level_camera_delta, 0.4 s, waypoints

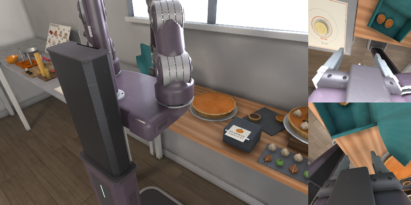R -13 546 1013, -1 100 1, 86 0 51, 66. L -322 393 1187, 0 100 0, 75 0 -66, 94. Base. Camera 675, -5 53 85, 100 9 0

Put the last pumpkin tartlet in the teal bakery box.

R629500431500494499500 L500500500500500500500
